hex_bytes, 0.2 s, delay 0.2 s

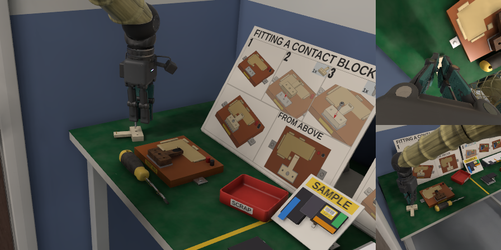R -98 465 1064, 0 100 0, -30 0 -95, 9. Base. Camera 529, 2 42 91, 100 -4 0

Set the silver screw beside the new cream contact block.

8037FE81D800800800FFF800800800
